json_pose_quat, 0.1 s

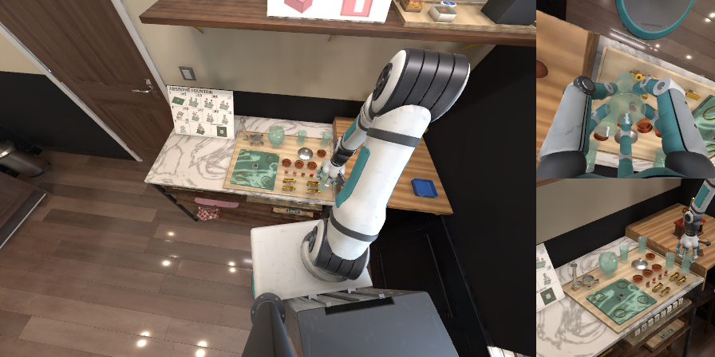R 424 -180 1004, 0 0 -100, 75 66 0, 49, tips 0 -33 146, 30 -11 146, 19 26 146, -19 26 146, -31 -10 146. Base. Camera 8 176 1792, 50 -6 -86, -13 -99 0
{"arm": {"position": [0.424, -0.180, 1.004], "rotation": [0.001, 0.411, 0.912, -0.001], "gripper": 0.049, "thumb": [0.000, -0.033, 0.146], "index": [0.030, -0.011, 0.146], "middle": [0.019, 0.026, 0.146], "ring": [-0.019, 0.026, 0.146], "little": [-0.031, -0.010, 0.146]}, "base": [0.000, 0.000, 0.000]}

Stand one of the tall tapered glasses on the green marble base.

{"arm": {"position": [0.440, -0.130, 1.014], "rotation": [0.001, 0.415, 0.910, -0.001], "gripper": 0.034, "thumb": [0.000, -0.023, 0.143], "index": [0.017, -0.005, 0.141], "middle": [0.010, 0.013, 0.140], "ring": [-0.010, 0.014, 0.141], "little": [-0.017, -0.005, 0.140]}}
